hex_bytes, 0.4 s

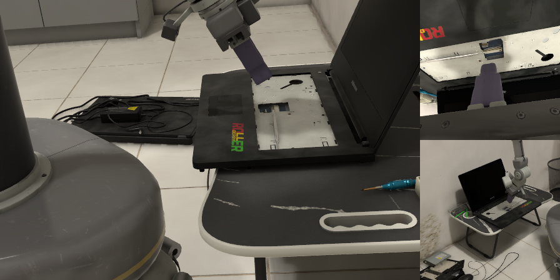R 56 303 847, 47 88 -1, 3 0 100, 0. Camera 636, -4 44 90, 100 8 0

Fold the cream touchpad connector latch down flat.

87A8018F8800800800FF3
